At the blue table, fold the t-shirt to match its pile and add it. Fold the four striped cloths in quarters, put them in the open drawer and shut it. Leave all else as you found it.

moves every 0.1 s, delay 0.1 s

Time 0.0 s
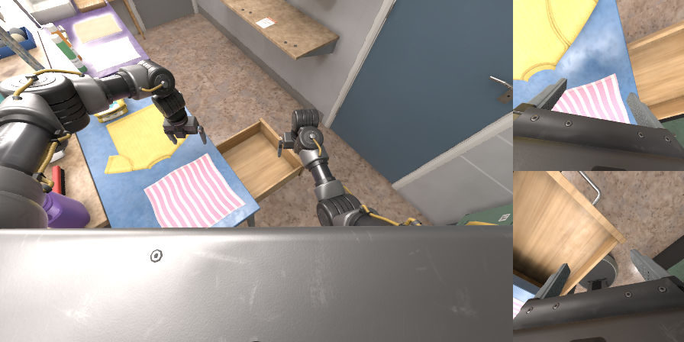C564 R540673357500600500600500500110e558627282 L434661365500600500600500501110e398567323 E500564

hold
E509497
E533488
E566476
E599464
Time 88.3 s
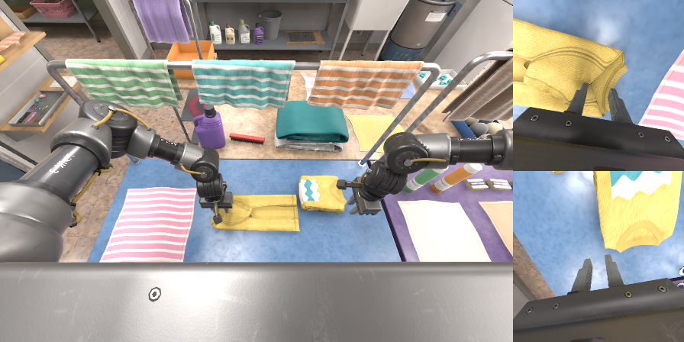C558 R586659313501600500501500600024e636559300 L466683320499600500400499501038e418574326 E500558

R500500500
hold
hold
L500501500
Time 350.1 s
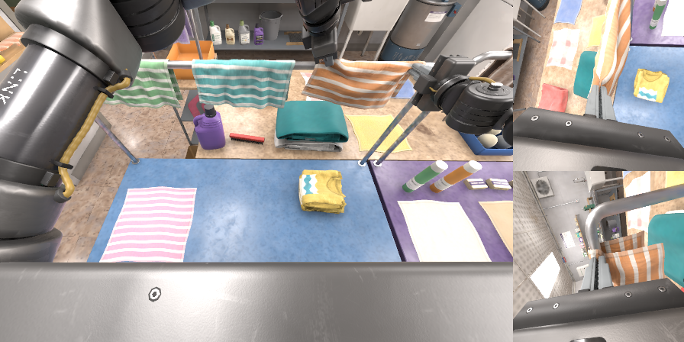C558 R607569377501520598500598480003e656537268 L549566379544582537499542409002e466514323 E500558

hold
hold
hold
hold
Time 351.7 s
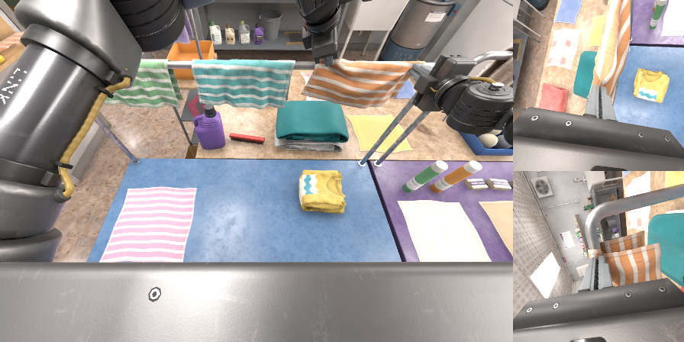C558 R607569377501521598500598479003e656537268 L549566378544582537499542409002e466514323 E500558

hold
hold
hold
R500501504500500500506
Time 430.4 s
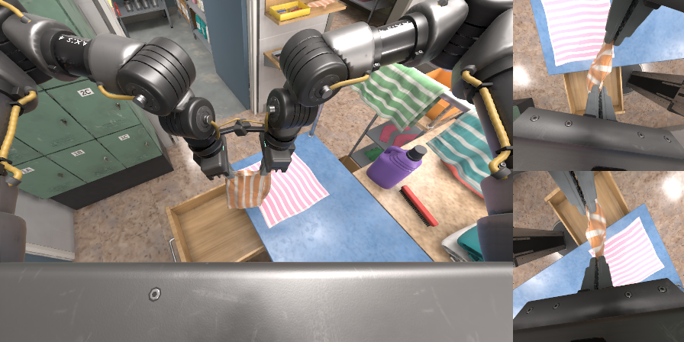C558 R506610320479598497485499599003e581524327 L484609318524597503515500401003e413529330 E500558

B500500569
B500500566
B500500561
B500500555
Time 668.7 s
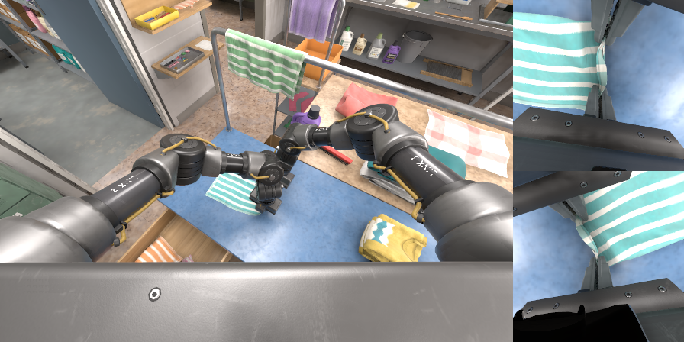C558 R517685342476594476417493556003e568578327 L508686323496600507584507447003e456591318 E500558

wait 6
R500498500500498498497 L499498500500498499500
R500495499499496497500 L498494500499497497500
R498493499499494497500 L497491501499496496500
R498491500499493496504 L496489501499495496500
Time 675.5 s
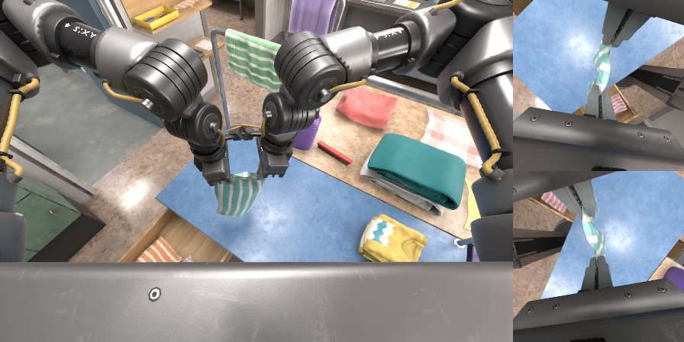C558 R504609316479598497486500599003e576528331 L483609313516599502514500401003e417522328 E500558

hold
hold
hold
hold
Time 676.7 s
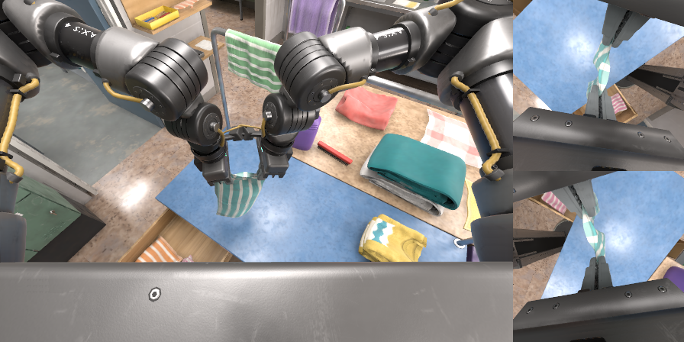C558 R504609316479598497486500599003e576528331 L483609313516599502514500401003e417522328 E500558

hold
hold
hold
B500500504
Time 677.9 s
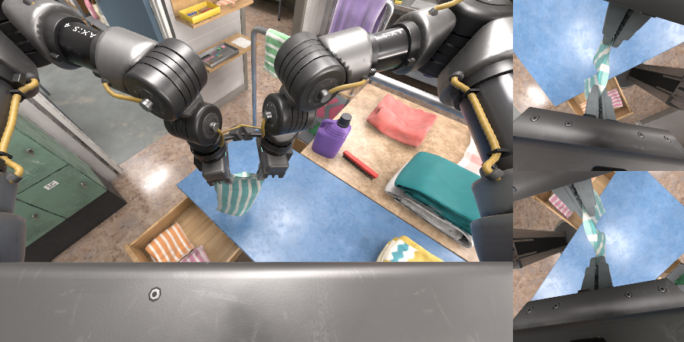C558 R504609316479598497486500599003e576528331 L483609313516599502514500401003e417522328 E500558

R499500500 B500500574
B500500578
B500500580
B500500581
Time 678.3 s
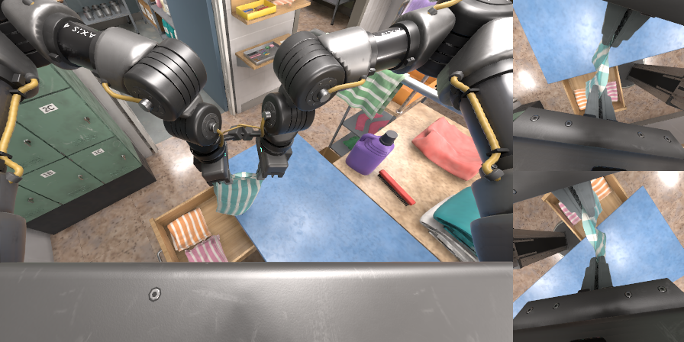C558 R503609316479598497486500599003e576528331 L483609313516599502514500401003e416522328 E500558

B500500580
B500500578
B500500573
B500500569
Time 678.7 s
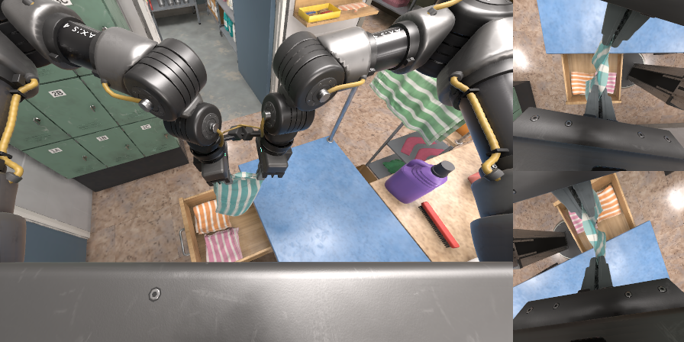C558 R503609316479598497486500599003e576528331 L483609313516599502514500401003e417522328 E500558

R501500499 B500500563
B500500557
B500500547
B500500539
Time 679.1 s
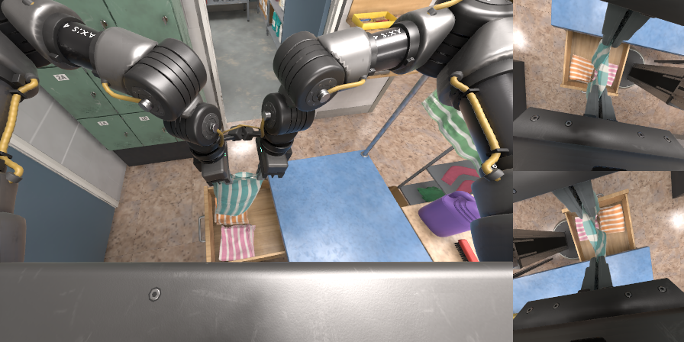C558 R504609316479598497486500599003e576528331 L483609313516599502514500401003e417522328 E500558

B500500530
R502500500 B500500520
R502500500 L502500500 B500500509
hold
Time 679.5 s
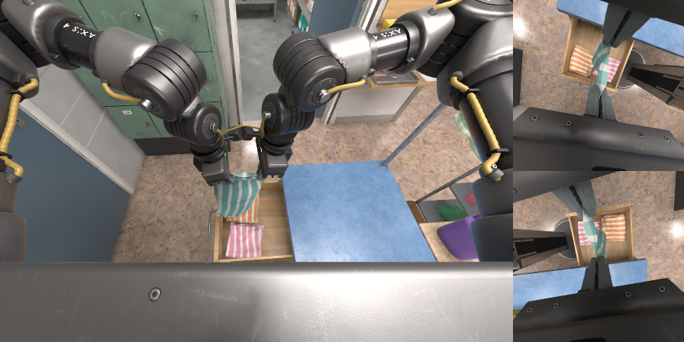C558 R504609316479598497486500599003e576528331 L483609313516599502514500401003e417522328 E500558

R502500500
hold
hold
hold
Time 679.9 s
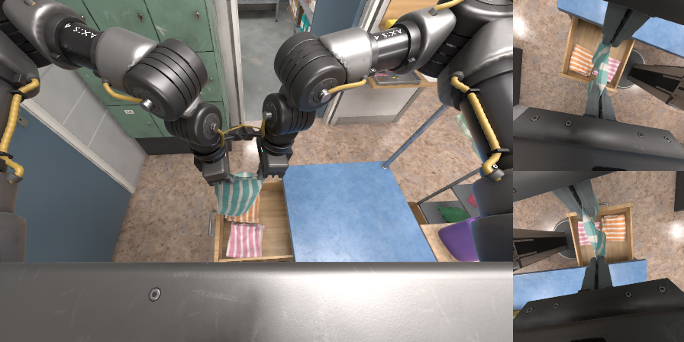C558 R504609316479598497486500599003e576528331 L483609313516599502514500401003e417522328 E500558

hold
hold
hold
hold
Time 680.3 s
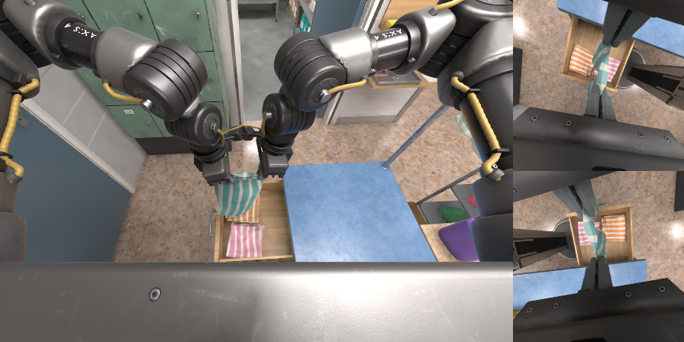C558 R504609316479598497486500599003e576528331 L483609313516599502514500401003e417522328 E500558

hold
R499502500 L499503501
R499505501500500499500 L499506501
R499508502500501499500 L499509502500501499500
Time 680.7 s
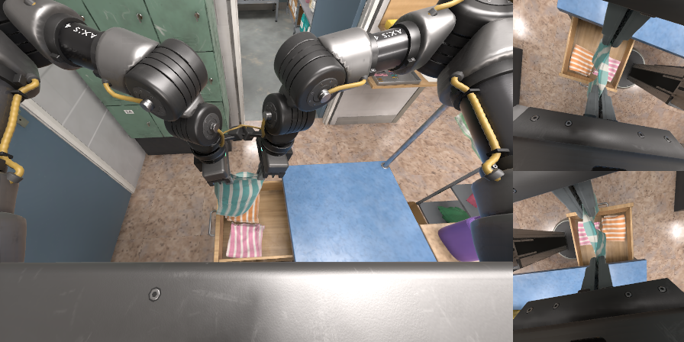C558 R504609316479598497486500599003e576528331 L483610314516599502514500401003e417523328 E500558

R499510503500501499500 L498511503
R499512504500501499500 L498513504500501499500
R498513504500501498500 L498514504500501499500
R498514503501501498500 L498516505500501498500
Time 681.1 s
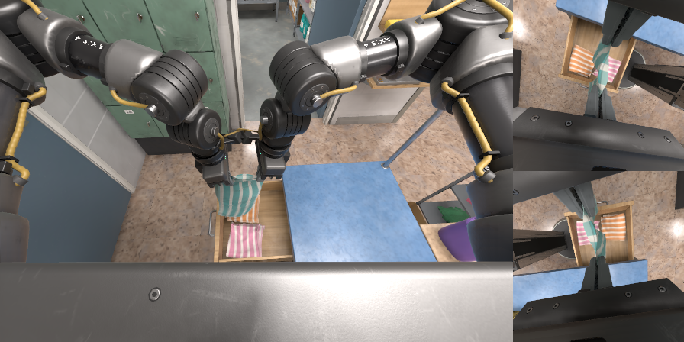C558 R503613317481598497487500599003e574531331 L483614315517599502513500401003e415527329 E500558

R498514503501502498500 L498517505501501498500
R498515504 L497518505
R498516504500501498500 L497518505500501499500
R498516504500501498500 L498518505500502498500
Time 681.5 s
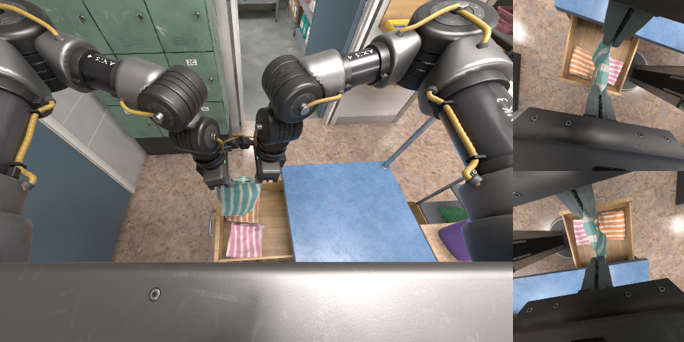C558 R502619319483599498489500599003e571535332 L482621317519598502511500401003e413534329 E500558

R498516504500502498500 L498518505
R498516504500502498500 L498519505501501499500
R498515504501501498500 L498518505500501499500
R498514503501501498500 L498516505500501498500
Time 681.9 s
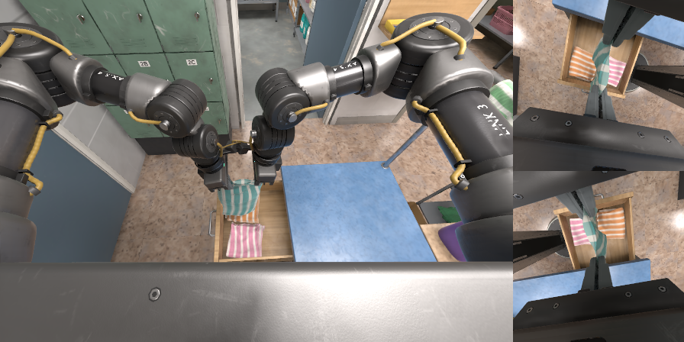C558 R502626321486599498491501600003e568540333 L481629319521598502509500400003e410542329 E500558

R498513503 L498515504500501498500
R498512503500501499500 L498513503
R498510503500501499500 L498512503501501499500e496506499
R499508502500501499500 L499510503e498505499
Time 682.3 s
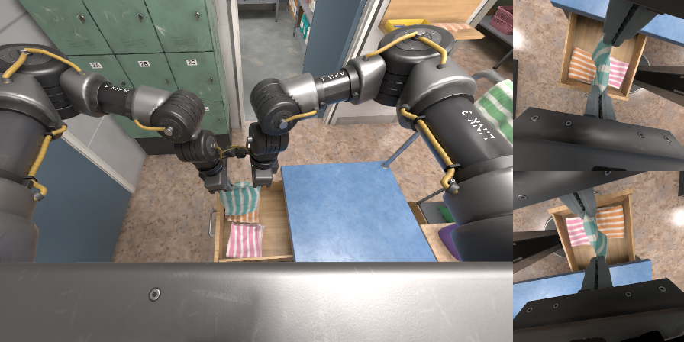C558 R501632322488599499492500600003e565544333 L480635321523597501508500400003e407548328 E500558

R500506502500501499500 L500508502500501499500
R500504501 L500504501
R500502500 L499502500500500500500
hold
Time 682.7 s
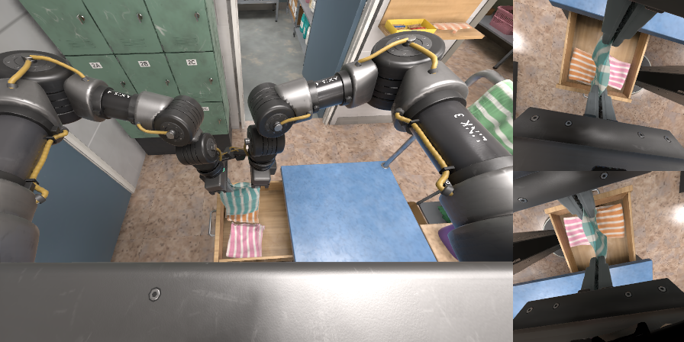C558 R500634323489599499494500600003e564546333 L480638322524597501506500400003e406550328 E500558

hold
hold
hold
hold
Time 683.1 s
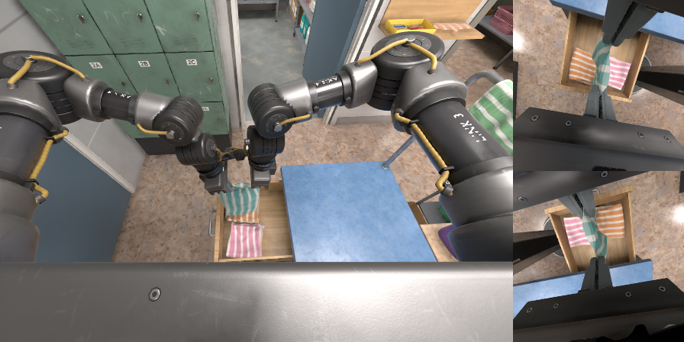C558 R500634323489599499494500600003e564546333 L480638322524597502506500400003e406550328 E500558

hold
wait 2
R500503499 L500503500
R499507499 L500507500
R499509499 L500509500
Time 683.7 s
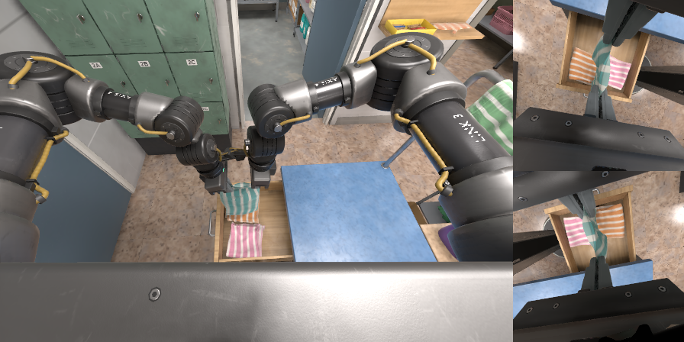C558 R500635323489599499494500600003e564546333 L480639322524597502506500400003e406550328 E500558

R499509500 L500509499
R499510500 L500510499
R500510499e495503500 L500510499
R500510498e496504499 L500510499
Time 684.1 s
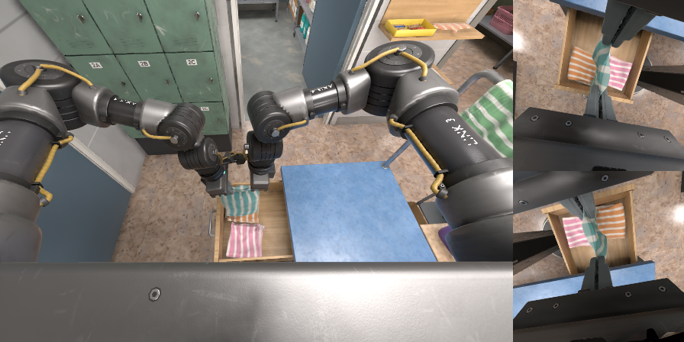C558 R500639323489599499494500600003e563549333 L480643321524597501506500400003e406554327 E500558

R500509498 L500510498
R500510498 L500510498
R500511497 L500512497
R500510495 L500510496
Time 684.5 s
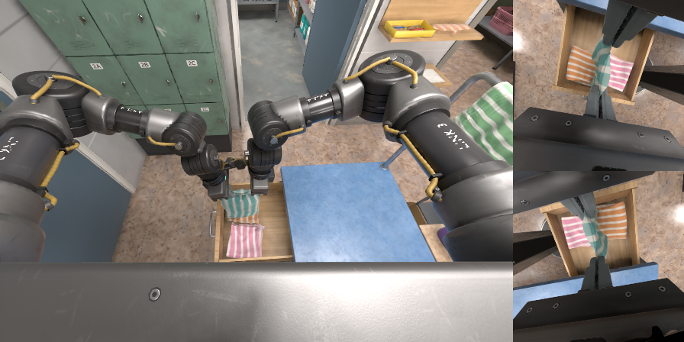C558 R500645322489599499494500600003e562553332 L480649321524597502506500400003e406558327 E500558

R500509493 L500509494
R500509492 L501509491
R501509490 L501510489
R501509489500500499500 L501510489
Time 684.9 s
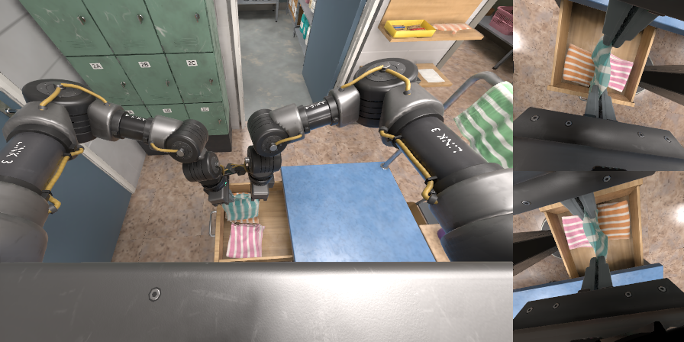C558 R500649319489599499494500600003e562556332 L480653318524597501506500400003e407562326 E500558

R501509488 L501510489
R501510487 L501509487
R501510486 L501509486
R501510486 L501510485
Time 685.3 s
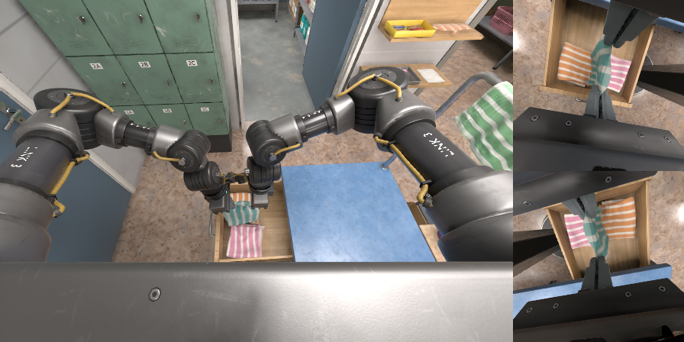C558 R500653314490600499494500600003e561560331 L480657313524597502506500400003e408566326 E500558

R501510486 L501511486499500500500
R501511486499500500500 L501511486
R501511485 L501511486498500500500e504509500
R501511485498500500500 L501511485
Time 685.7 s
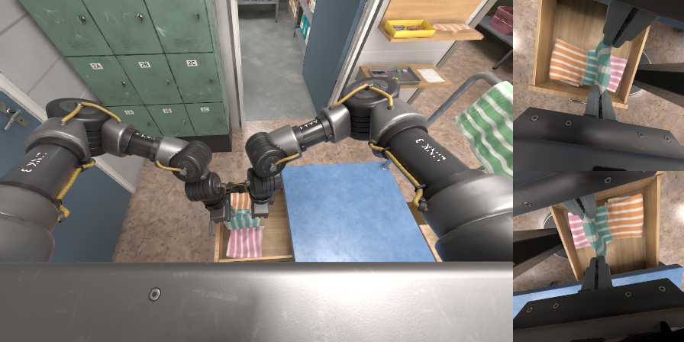C558 R500657309490600499494501600003e559564330 L480661307524597501506499400003e408571325 E500558

R501511485 L501511485499500500500
R501511485498500500500e497508498 L501511485499500500500
R501511485 L501511485498500500500
R501511485498499500500 L501511485498500500500
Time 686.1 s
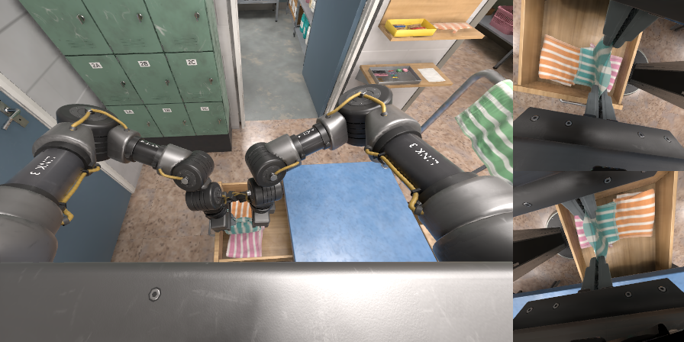C558 R501660302490599496494503600003e558568329 L481665301524597499506497400003e410575324 E500558

R501512485 L501512484498500500500
R501512486498500500500 L501512485498500500500
R502512485497500500500 L501512486497500500500
R502511486497500500500 L501511486497500499500
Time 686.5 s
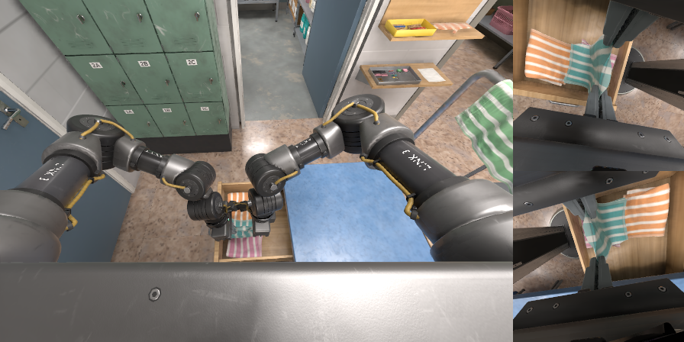C558 R501665296490599494493506600003e557572328 L481670295524597496506494400003e411580322 E500558

R501511486497500500500 L501511486497500499500
R501511487 L501511487
R501511487498500500500 L501511487498500500500
R501511487498500500500 L501511487498500500500
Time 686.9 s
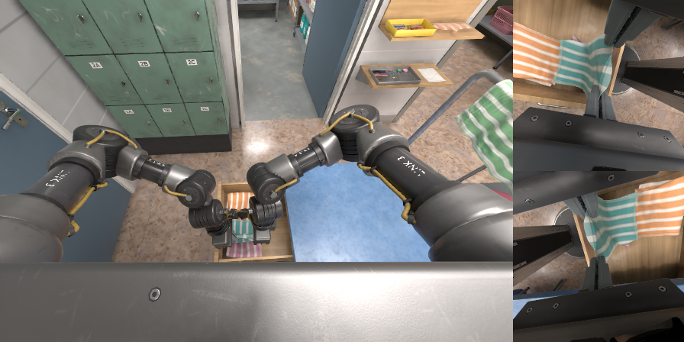C558 R502670291490599490493509599003e557578326 L482674290525597492506490401003e411585320 E500558

R501511488498500500500 L501510488498500500500
R501510488498500500500 L500510489498500500500
R501509489498500500500 L500509489
R501509489 L500509489499500500500
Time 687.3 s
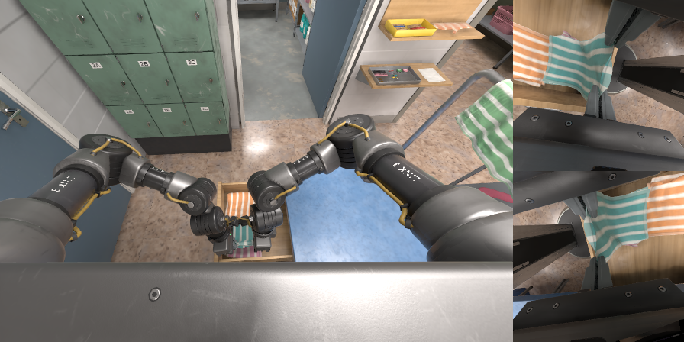C558 R502674286490599487494512599003e557582324 L482679285525596489506488401003e411590317 E500558

R501508491499500500500 L501508490498500500500
R500505494 L501505494
hold
hold
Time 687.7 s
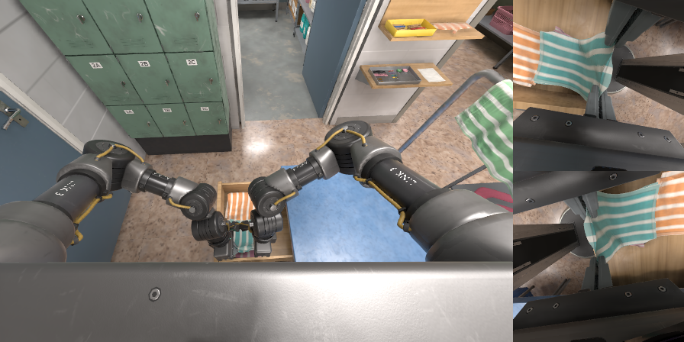C558 R502677283490599486494513599003e557586323 L482681282525596488506486401003e411593315 E500558

hold
hold
hold
R500499500
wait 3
R499502501498500500500 L499502501499500500500
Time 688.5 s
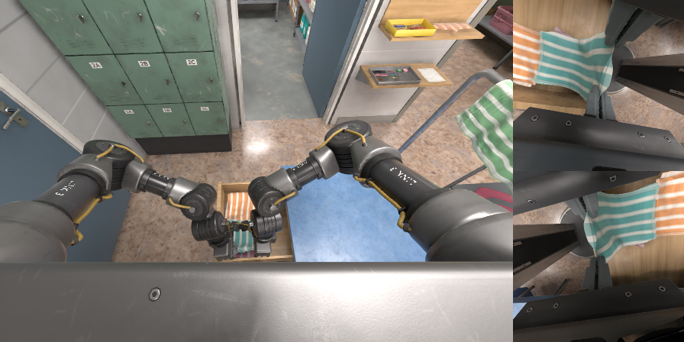C558 R502677283490599486494513599003e557586323 L482681282525596488506486401003e411593315 E500558

R499504502496500500500 L499504501497500500500
R499505503495500500500 L499505502496500500500e500498501
R499506504495500500500 L500505503495500500500
R500507505495501500500 L500506504495500500500
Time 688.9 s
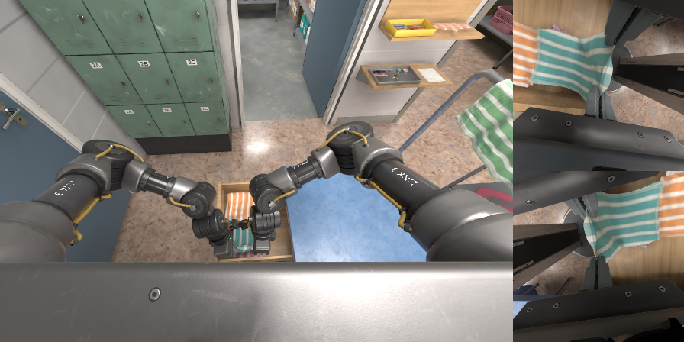C558 R502679284491598481493519598003e558586323 L482683282525596484506482402003e411593315 E500558

R500507505495501501500 L499507504495500500500
R500507505495500501500 L499508504495500501500
R500508505495500501500 L499508505495500501500
R500510507495500500500e500501499 L499508506496500500500
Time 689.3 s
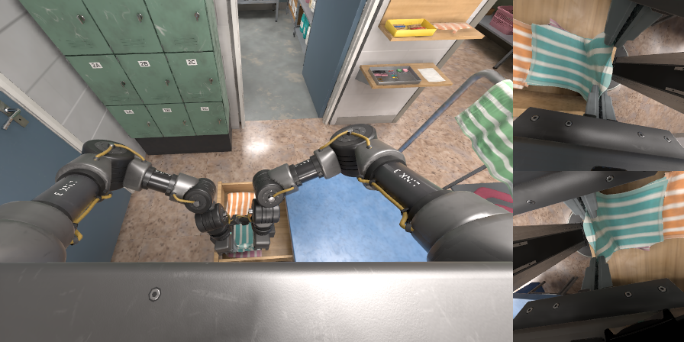C558 R502682286490596474494525597003e561588322 L482686284524594477506475403003e411593315 E500558

R500511508496500500500 L499509507497500500500
R499511509497500500500 L499510508497500500500
R499512509497500500500 L499511508496500500500
R499513511496501500500 L499511509496500501500
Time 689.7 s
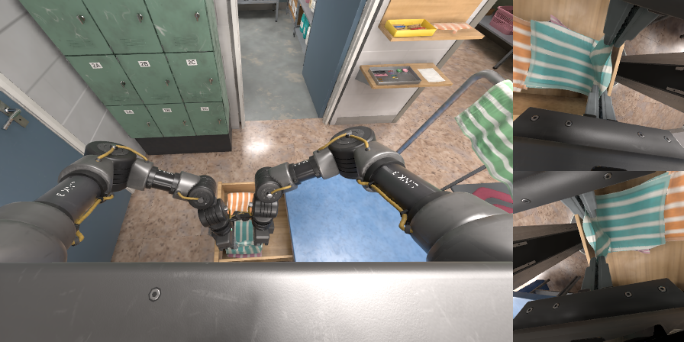C558 R502686289490594469494531595003e561589321 L481690287524593472506470405003e412594315 E500558

R500513512496501500500 L500511510497500501500
R500513512496500501500 L500511511497500501500
R500513512497500501500 L499510511496500500500
R499513512 L499510511497500500500
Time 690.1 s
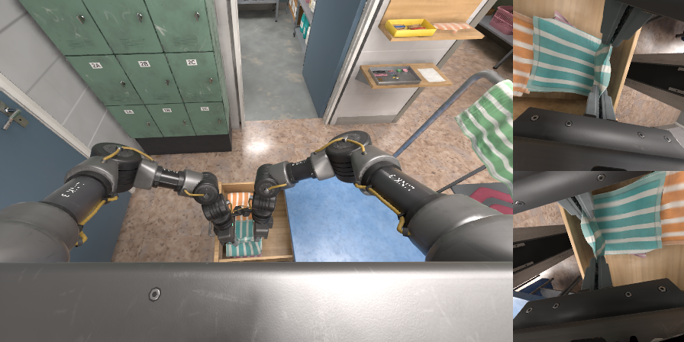C558 R501692294489592463494536593003e559591320 L481695291523592467506465407003e414595315 E500558

R499512512499500500500 L499510510
R499512512499500501500 L499509510500500501500
R500512513 L499509510
R500511513500501501500 L499509511
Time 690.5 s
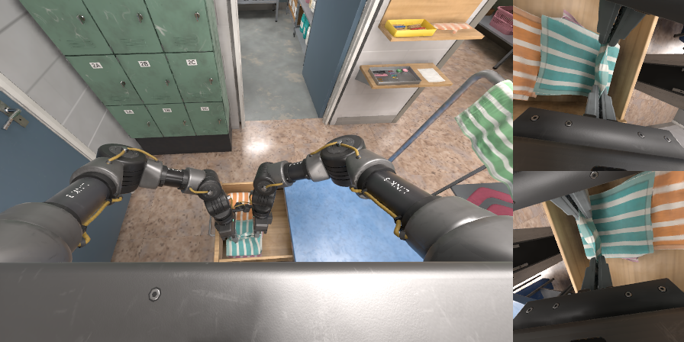C558 R501697299488591461494538592003e557593319 L481699296523591465506463407003e417596315 E500558

R499510513500501501500 L499508511500501501500
R499509512500501501500 L499507511
R499508512 L499507511
R500507512500500501500 L499506511
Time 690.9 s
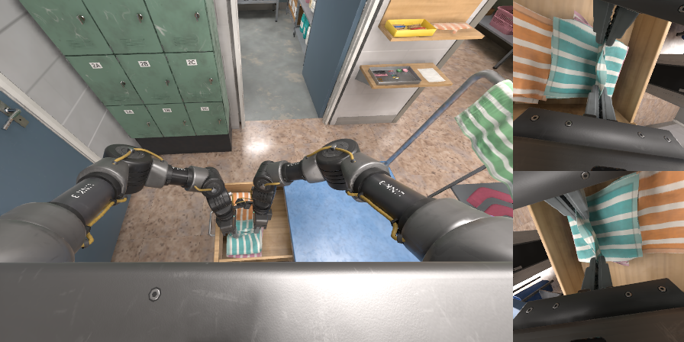C558 R501701304486591461495538592003e554595317 L480702300522591465506463407003e420597315 E500558

R500507511 L499505510
R500506510 L499504510
R499505510 L499504509
R499504510 L500503509
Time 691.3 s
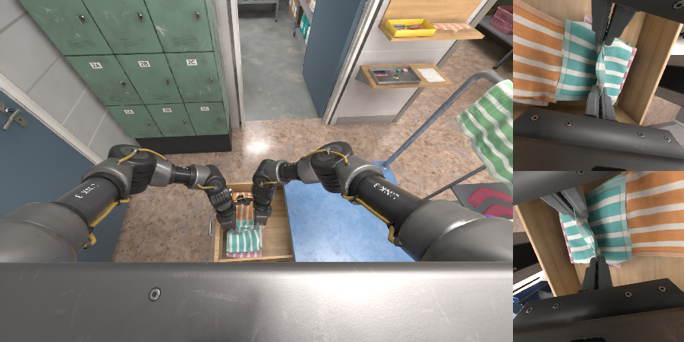C558 R500704309485591461494538592003e550596316 L480704304522591465506463407003e422598315 E500558

R500504509 L500503509
R500503508 L499502509
R499502507 L499502507e506497503
R500501505 L500501504
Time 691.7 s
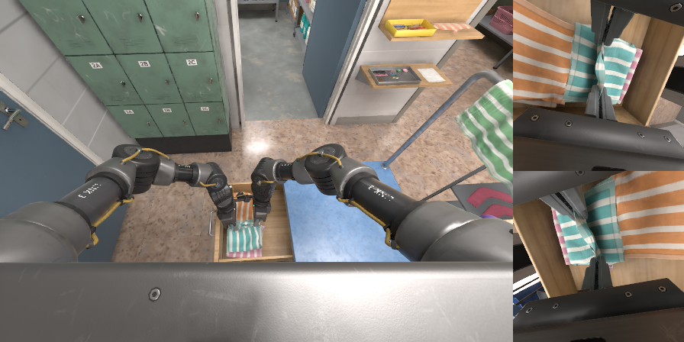C558 R500705313485591461494538592003e547597314 L480705308522591465506463407003e424598315 E500558

hold
hold
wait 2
R500502500501500500500 L499501500
R500503499503500500500 L499502500501500501500
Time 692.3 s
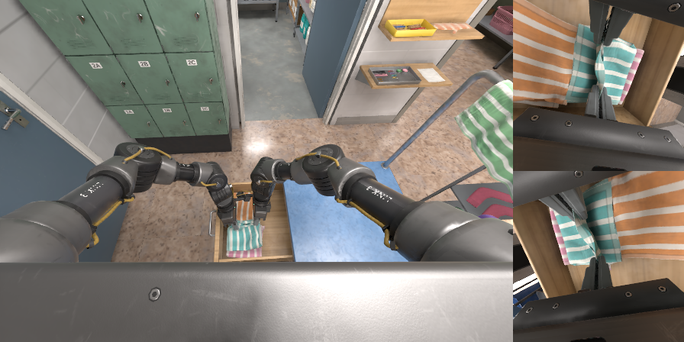C558 R500706313485591461494538592003e545597314 L480706309522591465506463407003e425597316 E500558

R500503499503500500500 L500503499502500501500
R500503500503501500515 L501503498502500500516
L500502499501500500500
R500501499
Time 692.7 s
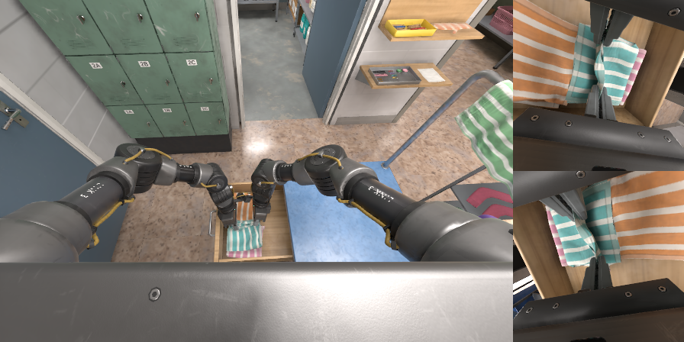C558 R500707313485593465494534594003e547598314 L480707309521592467506465407006e425598316 E500558

hold
hold
hold
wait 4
R500500503502499501500 L500500502502500500500
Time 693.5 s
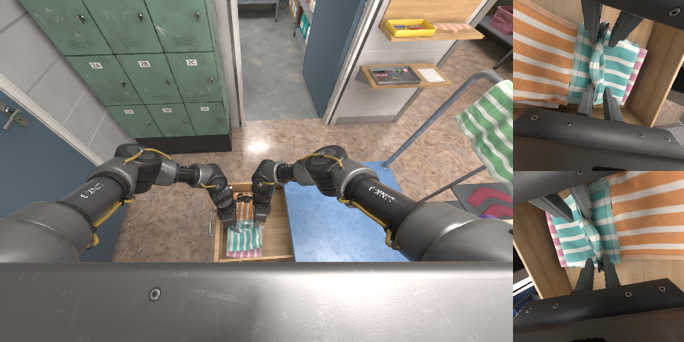C558 R500707313485593466495534594018e548598314 L480707309521592467506465406019e425598316 E500558

R500501505504499501500 L500500505504500500500
R500501506505500500500 L500500507505500500500
R500501506505500500500 L500500508505500500500
R500501507505500501500 L499500508506500500500
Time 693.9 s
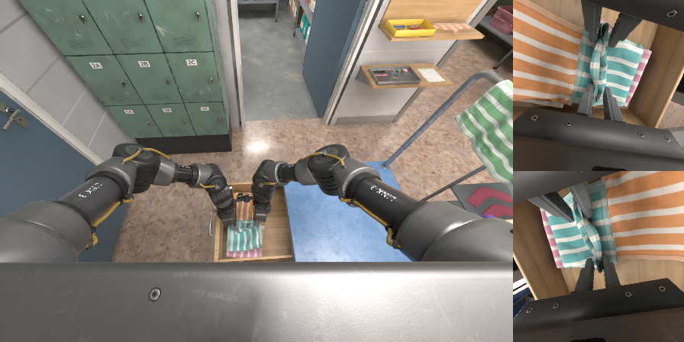C558 R500707315485594470494529595018e549598314 L480707311521594472506470405019e424597316 E500558

R500501508505500501500 L499500509506500500500
R500501509506500501500 L499500509506500500500
R499500508506500501500 L499500510506500501500
R500500508505500500500 L499500510505500501500
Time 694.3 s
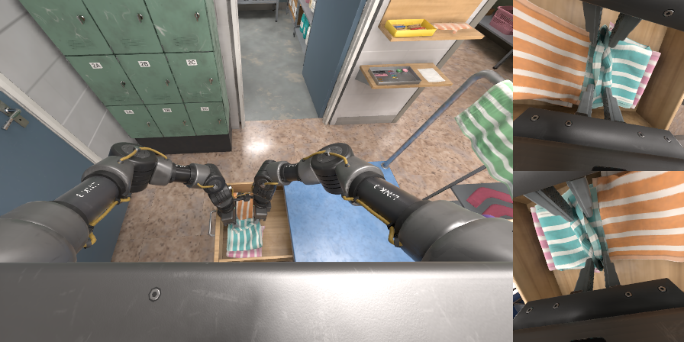C558 R500708318484596478494521597018e551597315 L479707314521596480506478403019e423597316 E500558

R500500509505500500500 L500500511505500500500
R500500510505500500500e500496503 L499500512505500500500
R500500510505500500500 L499500512505500500500
R499500510505500501500 L499499512505500500500
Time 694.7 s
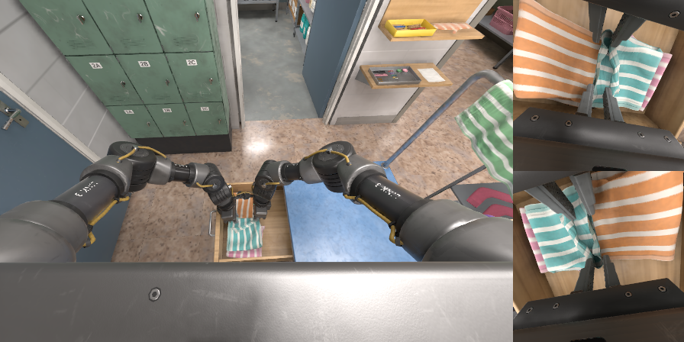C558 R500708322484597485494515599018e552596316 L479707319520597487506485401019e422596316 E500558

R500500509505500501500 L499499512506500501500
R500497510506500500500e507501501 L499497513506500501500
R500494510506500500500e509500501 L499496513506500500500
R500490509506500500500 L499492511506500500500
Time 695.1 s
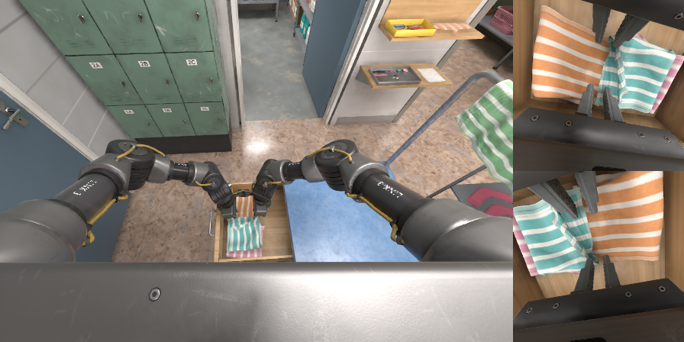C558 R499707326483598492494507600018e553596317 L478706324519598495506493400019e422595317 E500558

R500487507506500501500 L499489508506500500500
R500486504 L499487505
R501485501502500500500 L499486502
R501484501 L500484500e497487507
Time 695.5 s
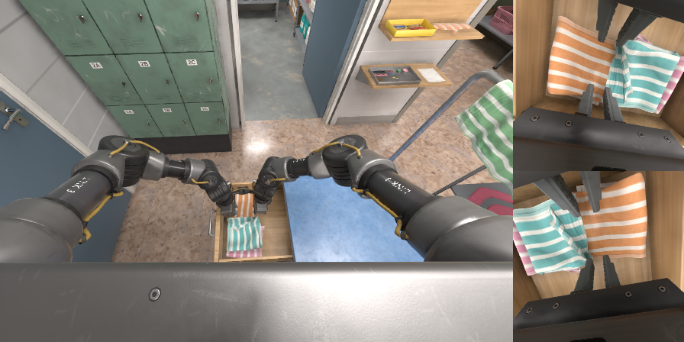C558 R500702329482598499493500600018e558593319 L478702328520598501506500400019e419593318 E500558

R500483500 L500483499e496487507
R500481500 L499482500
R501481499 L499481500
R501481500 L499481500
